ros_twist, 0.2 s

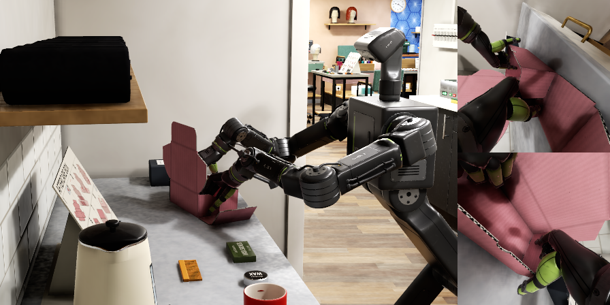R 561 -264 46, 10 -39 -92, 95 31 -3, 68, tips 15 -12 123, 15 99 126, 6 43 74, -10 40 66, -22 39 60. L 553 -58 24, 58 7 -81, -13 99 -1, 0, tips 16 -43 124, 21 -56 126, 3 -53 124, -12 -51 120, -27 -50 109. Base. Camera 815 1769 576, -17 -97 -20, -99 17 0

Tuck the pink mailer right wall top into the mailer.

right_twist: {linear: {x: 0.000, y: -0.002, z: -0.021}, angular: {x: 0.00, y: 0.00, z: 0.00}}
right_gripper: {position: 0.071}
right_thumb: {thumb_x: 0.000, thumb_y: 0.000, thumb_z: 0.000}
right_index: {index_x: -0.002, index_y: 0.015, index_z: -0.006}
right_middle: {middle_x: 0.000, middle_y: 0.000, middle_z: 0.000}
right_ring: {ring_x: 0.000, ring_y: 0.000, ring_z: 0.000}
right_little: {little_x: 0.000, little_y: 0.000, little_z: 0.000}
left_twist: {linear: {x: -0.002, y: 0.001, z: 0.001}, angular: {x: 0.00, y: 0.00, z: 0.00}}
left_gripper: {position: 0.000}
left_thumb: {thumb_x: 0.000, thumb_y: 0.000, thumb_z: 0.000}
left_index: {index_x: 0.000, index_y: 0.000, index_z: 0.000}
left_middle: {middle_x: 0.000, middle_y: 0.000, middle_z: 0.000}
left_ring: {ring_x: 0.000, ring_y: 0.000, ring_z: 0.000}
left_little: {little_x: 0.000, little_y: 0.000, little_z: 0.000}
cmd_vel: {linear: {x: 0.000, y: 0.000}, angular: {z: 0.00}}
